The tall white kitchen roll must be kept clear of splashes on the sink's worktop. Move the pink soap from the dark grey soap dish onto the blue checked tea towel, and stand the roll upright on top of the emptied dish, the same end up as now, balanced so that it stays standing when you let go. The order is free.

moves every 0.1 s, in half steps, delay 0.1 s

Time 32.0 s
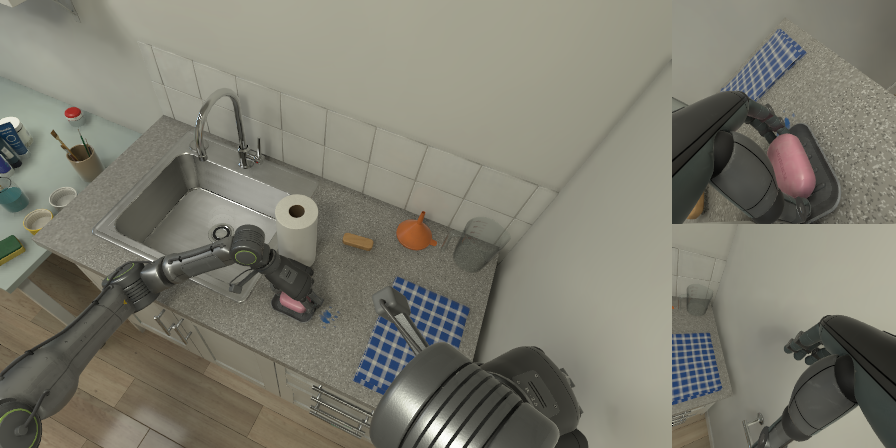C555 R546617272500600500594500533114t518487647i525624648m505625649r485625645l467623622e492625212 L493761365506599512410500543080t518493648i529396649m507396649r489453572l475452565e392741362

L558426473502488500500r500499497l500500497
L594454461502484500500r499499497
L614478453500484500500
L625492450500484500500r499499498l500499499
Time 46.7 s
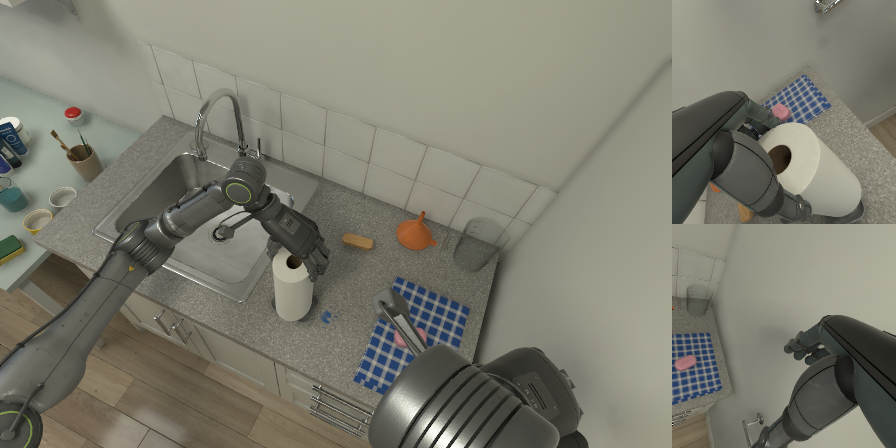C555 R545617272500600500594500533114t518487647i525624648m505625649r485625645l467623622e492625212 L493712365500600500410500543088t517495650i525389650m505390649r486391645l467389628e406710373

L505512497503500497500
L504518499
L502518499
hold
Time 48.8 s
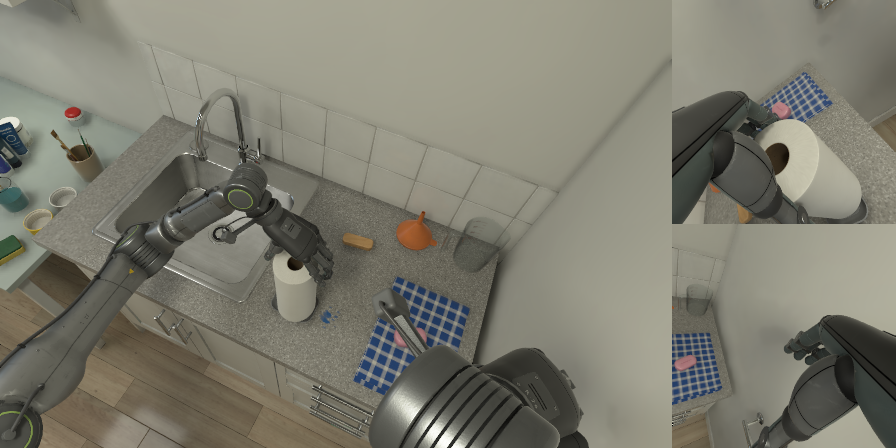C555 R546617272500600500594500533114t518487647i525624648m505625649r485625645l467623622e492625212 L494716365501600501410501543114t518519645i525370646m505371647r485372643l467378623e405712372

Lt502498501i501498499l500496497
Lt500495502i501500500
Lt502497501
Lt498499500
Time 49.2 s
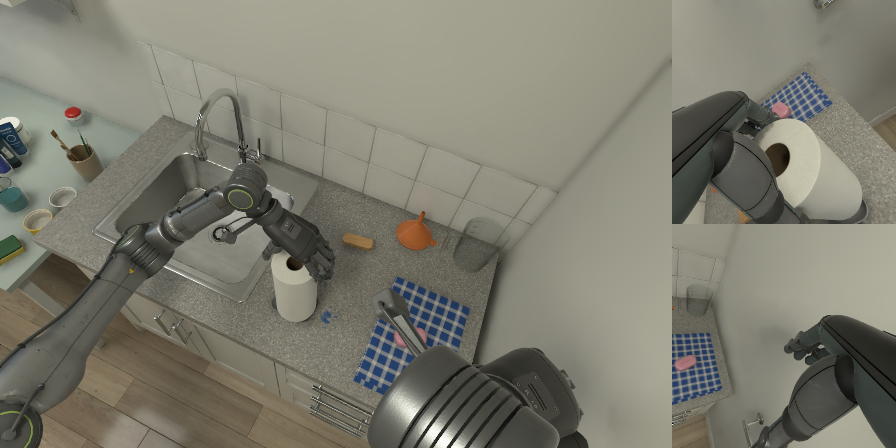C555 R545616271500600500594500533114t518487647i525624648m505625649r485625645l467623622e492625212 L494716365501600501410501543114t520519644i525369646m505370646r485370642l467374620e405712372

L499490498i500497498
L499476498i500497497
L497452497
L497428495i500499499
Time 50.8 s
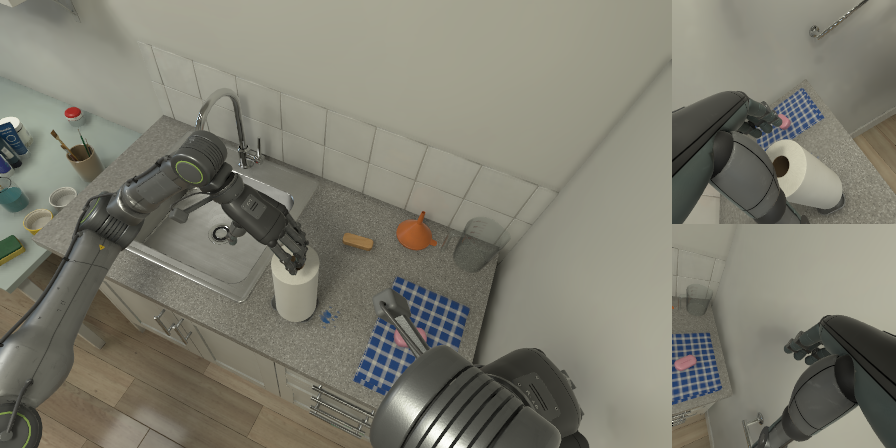C555 R546617271500600500594500533114t518487647i525624648m505625649r485625645l467623622e492625212 L477690359501600501410501543114t518518644i525371646m505370646r485370642l467373619e393692378

hold
hold
hold
hold
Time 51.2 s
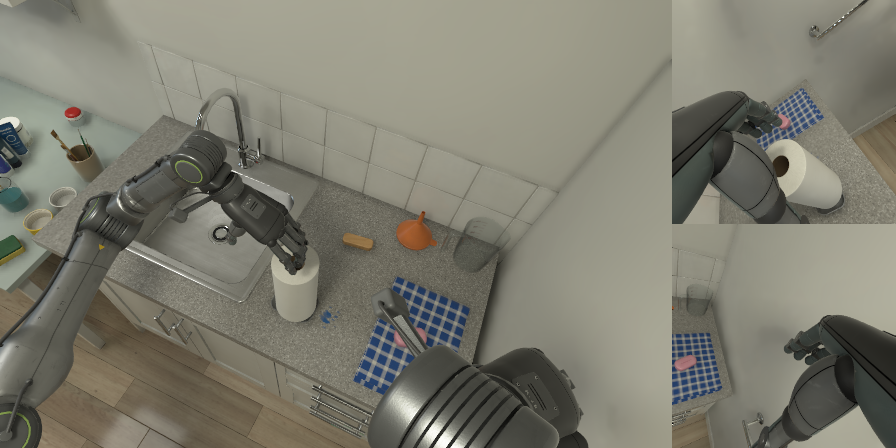C555 R545616271500600500594500533114t518487647i525624648m505625649r485625645l467623622e492625212 L477690359501600501410501543114t518518644i525371646m505370646r485370642l467373619e393692378

hold
hold
hold
hold
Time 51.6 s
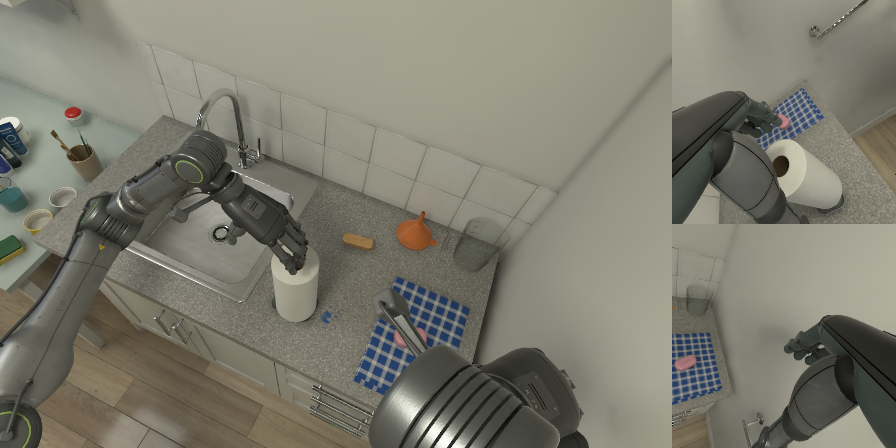C555 R545617271500600500594500533114t518487647i525624648m505625649r485625645l467623622e492625212 L477690359501600501410501543114t518518644i525371646m505370646r485370642l467373619e393692378

done
